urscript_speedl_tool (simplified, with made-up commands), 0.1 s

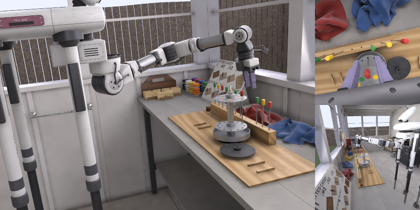R 385 287 1274, 16 99 4, 28 0 -96, 34. Base. Camera 1376, -2 26 97, 100 8 0

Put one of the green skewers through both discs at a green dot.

speedl(in_tool([0.045, 0.052, 0.044, 0.00, 0.00, 0.00]), a=5)
rq_move(177)
set_base([0.000, 0.000, 0.00])
